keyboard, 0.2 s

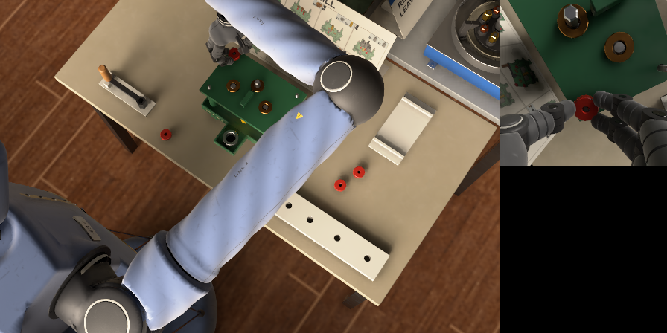R -115 1529 751, -1 100 -1, -92 -1 -39, 20, tips 0 -22 176, 15 21 177, -15 21 177. Base. Camera 2509, -5 96 28, 100 5 0

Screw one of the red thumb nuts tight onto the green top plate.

> d1 e21 x15
